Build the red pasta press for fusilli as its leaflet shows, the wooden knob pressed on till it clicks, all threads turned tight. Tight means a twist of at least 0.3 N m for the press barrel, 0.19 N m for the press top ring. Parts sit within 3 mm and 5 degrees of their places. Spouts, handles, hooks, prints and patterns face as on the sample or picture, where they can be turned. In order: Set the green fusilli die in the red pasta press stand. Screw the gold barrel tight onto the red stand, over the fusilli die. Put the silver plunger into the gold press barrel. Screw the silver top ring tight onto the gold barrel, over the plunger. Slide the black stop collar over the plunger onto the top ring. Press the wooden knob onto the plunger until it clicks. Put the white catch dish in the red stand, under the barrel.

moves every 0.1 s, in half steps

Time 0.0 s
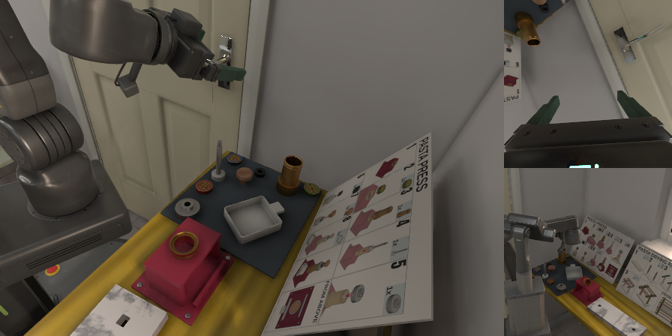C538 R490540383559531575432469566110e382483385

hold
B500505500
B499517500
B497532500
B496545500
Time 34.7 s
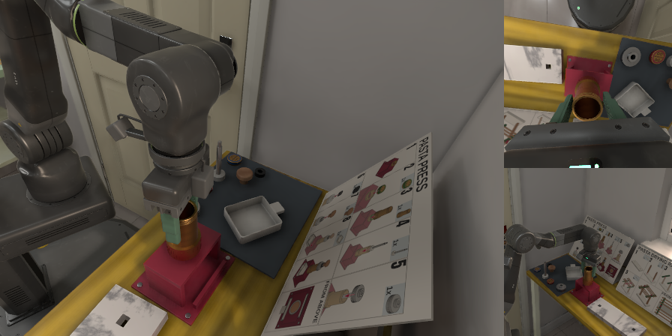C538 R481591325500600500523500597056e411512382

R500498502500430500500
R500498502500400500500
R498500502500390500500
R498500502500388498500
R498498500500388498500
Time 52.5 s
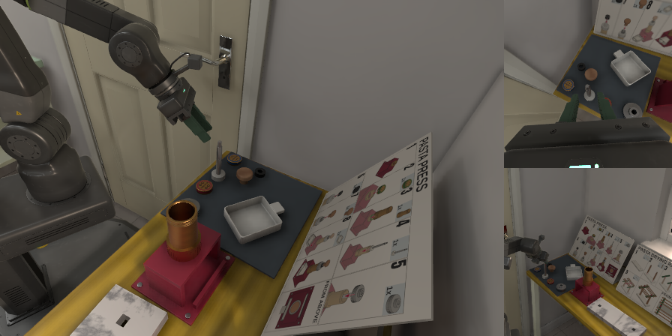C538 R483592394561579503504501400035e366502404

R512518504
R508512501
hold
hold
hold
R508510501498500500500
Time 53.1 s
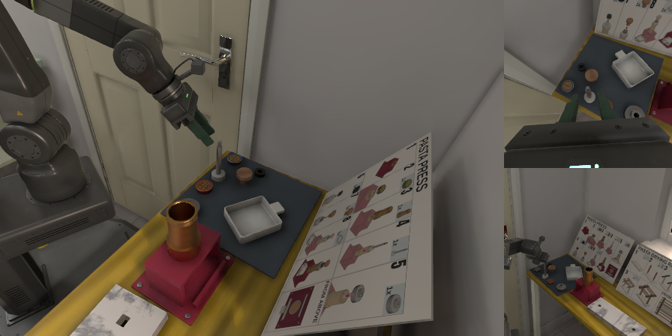C538 R484594394561579504505501400035e369502405

R518522502
R528536502
R532542502
R528536502
R518524502
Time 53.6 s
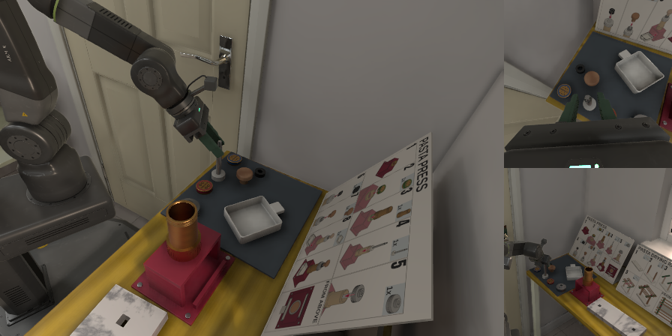C538 R491603394561579503505500400035e382503405

R508510501500500500500
hold
R498500500
R498500500500500500465
hold
hold
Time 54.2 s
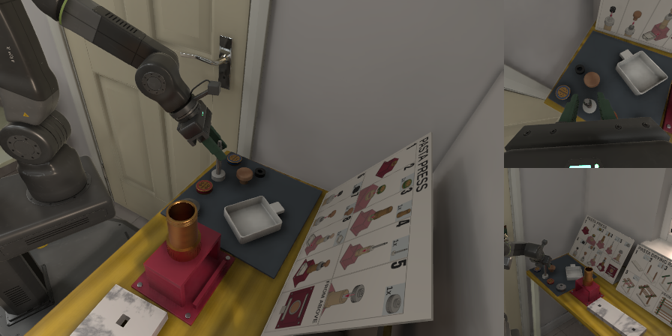C538 R493605394561579503505500400035e384503405

hold
hold
hold
R500496502
R500482502
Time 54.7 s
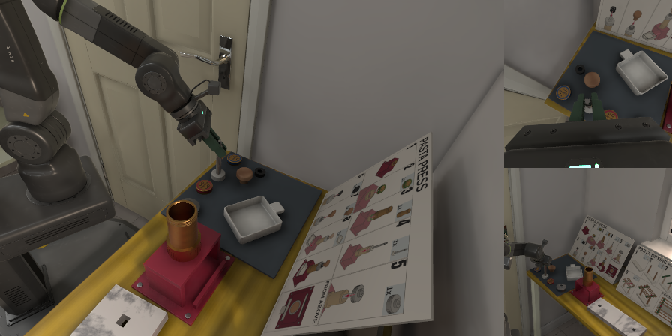C538 R493604394561579503505500400012e384503405

R498462498
R498434486500504500500
R496414471500508500500
R492408451500512500500
R490414434500516498500
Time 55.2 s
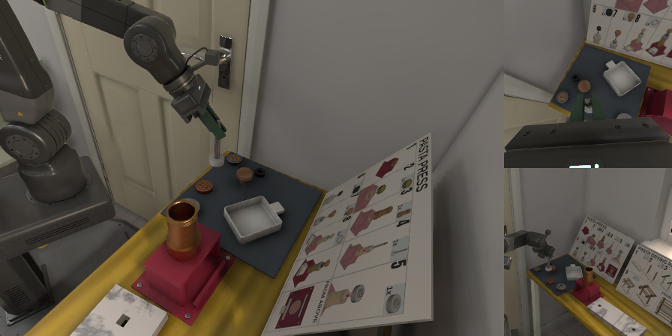C538 R491585386560580499498500400012e374502405

R490420424500518498500
R490424418498520500500
R489430414498522500500
R489432412500522500500
R488434408500522500500
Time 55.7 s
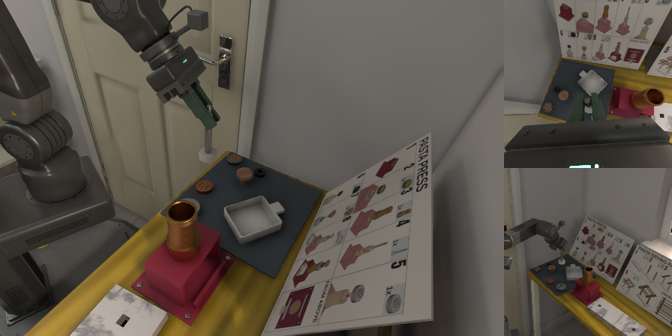C538 R489565363559580488479501402012e369502405

R488438406498522500500
R488442406498522500500
R488444406500522500500
R486448401500522500500
R486454401498522500500
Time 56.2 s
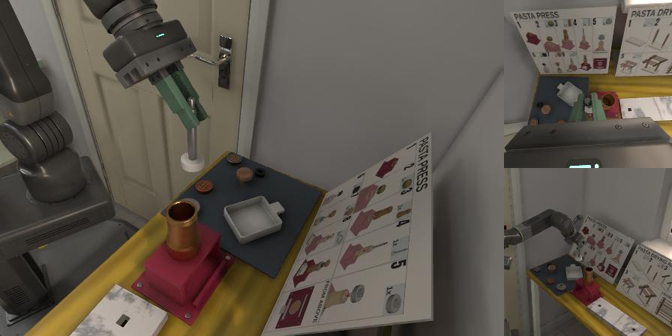C538 R485550336555580476460500408012e375502403

R487472412498520500500
R489488428498516498500
R493506457498510498500
R496516485
R498514502
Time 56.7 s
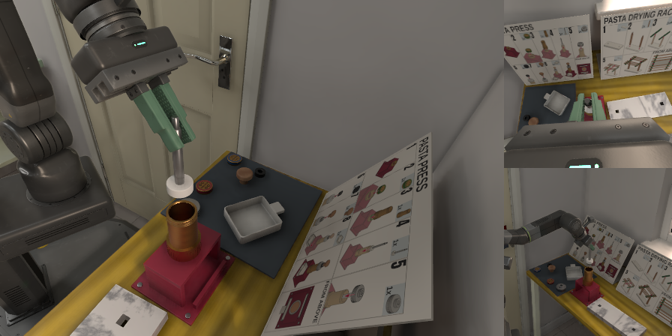C538 R483550323553579470451500413012e381503400

R498504504500500500500
hold
R500498502
R500500502
R499514504
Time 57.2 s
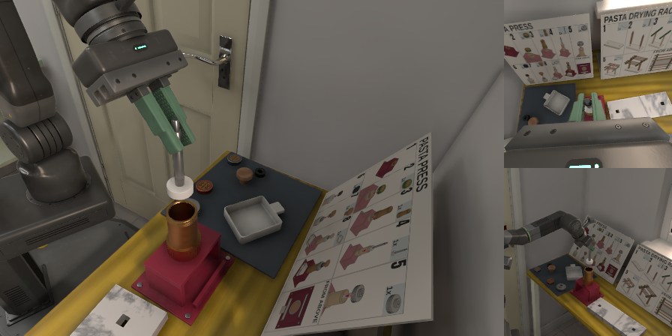C538 R483551323553579470451500413012e381503400

R499532504
R499542504
R499544504
R498536502
R498530502
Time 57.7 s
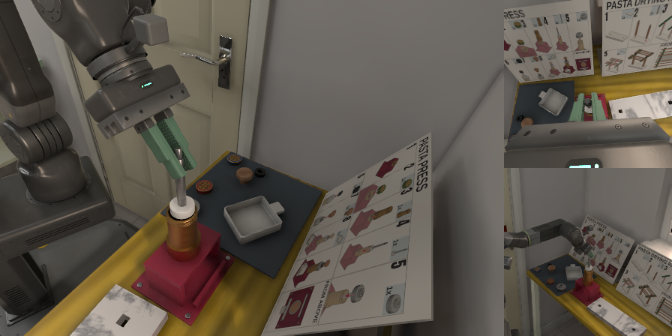C538 R484562323553579470451500413012e381503399

R498540502
R499558504
R499562504
R499558504
R500542502
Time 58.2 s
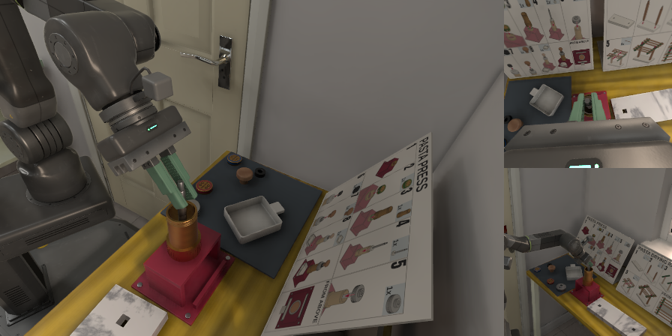C538 R484577323553579470451499413012e384503398

R500524502
R498508504
hold
R500500502
hold
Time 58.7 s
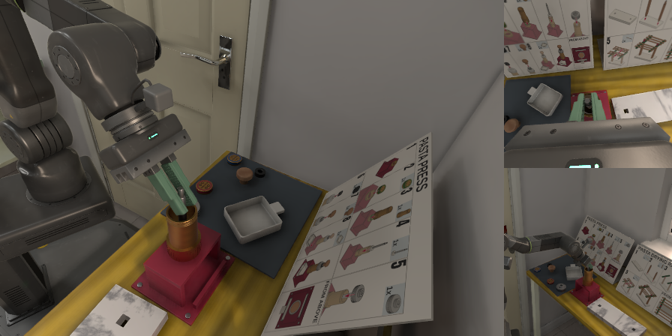C538 R483579323553579470451500413012e385503397

R500500502502500500518
hold
R499500504500500500500
hold
hold
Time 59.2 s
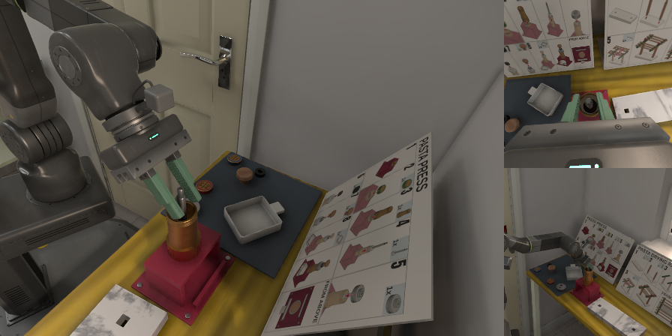C538 R484580323553580470451500413030e385503397

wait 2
R496490503498496504500
R491478505497492508500
R487462508494484513500
R482450512491476519540
R484442514493472521540
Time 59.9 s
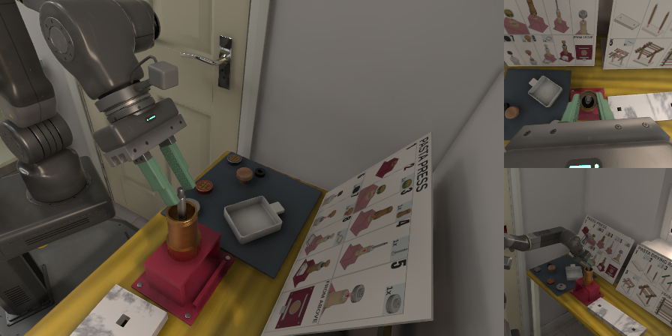C538 R481572325548583473462492408030e383503398

R490446517493472521540
R494464529493470519540
R494484544494470517540
R496504550496468516521
R496520550496468516500
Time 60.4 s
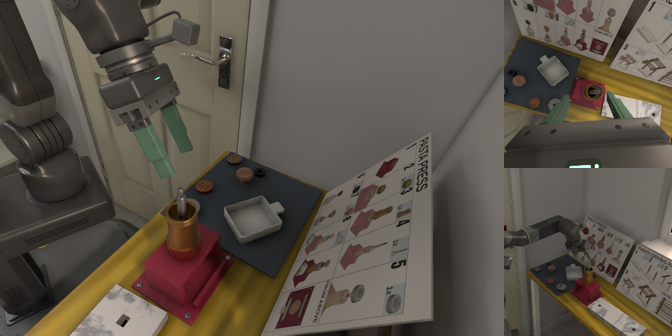C538 R479565334540590480492482402070e382503400

R496530546496468516500
R494532544496466516500
R495534542496466516500
R497538540496466516500
R495540538496466516500
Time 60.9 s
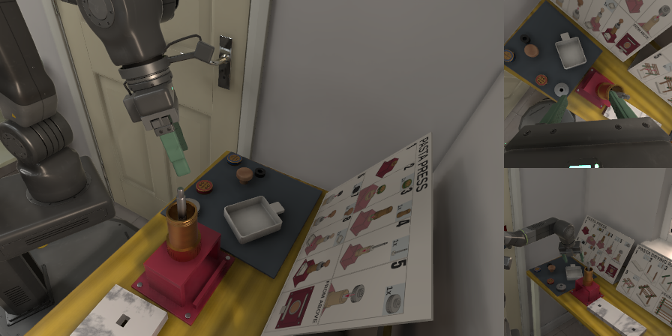C538 R478574345531594488525479406079e383503400

R495542536496466516500
R496544534498468514500
R496546534498468514500
R494546531498466514500
R494546529498466514500
